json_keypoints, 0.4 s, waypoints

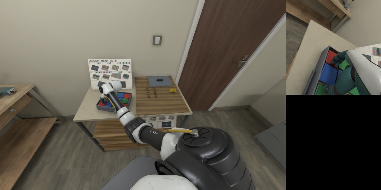R 639 -170 68, 3 -6 -100, 83 56 -1, 60, tips 15 8 124, 24 83 126, 6 83 126, -10 41 64, -21 39 58. Base. Head -40 43. Camera 63 -56 661, 55 -46 -69, -64 -77 1
{"arm": {"points": [635.6, -163.7, 188.2, 605.6, -192.7, 68.8, 672.3, -148.2, 68.1], "thumb": [14.8, 8.2, 124.3], "index": [24.0, 83.3, 125.9], "middle": [6.5, 83.4, 125.8], "ring": [-9.7, 40.8, 64.0], "little": [-21.4, 39.5, 57.6]}, "base": [0.0, 0.0, 0.000], "head": [-0.690, 0.754]}

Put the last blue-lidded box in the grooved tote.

{"arm": {"points": [635.1, -163.7, 224.0, 605.7, -192.3, 104.5, 671.2, -148.6, 103.9], "thumb": [14.8, 9.8, 124.3], "middle": [6.5, 83.9, 124.8], "ring": [-9.7, 40.8, 65.6], "little": [-20.6, 39.4, 59.6]}, "base": [-0.1, 0.1, 0.000]}
